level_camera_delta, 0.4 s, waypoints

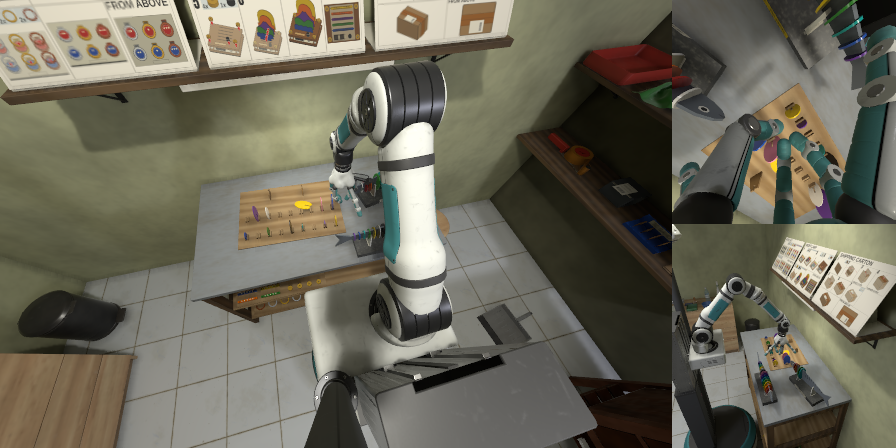R 29 729 558, 3 99 -14, -97 -1 -23, 13, tips 0 -15 146, 112 -36 129, 8 12 147, -8 12 147, -114 -37 128. Base. Head -14 59. Camera 897, 0 86 51, 100 0 0

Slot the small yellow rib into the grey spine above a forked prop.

R470566474495505498501t500499501i499500500m500500500r499500500l501501501 B500500500
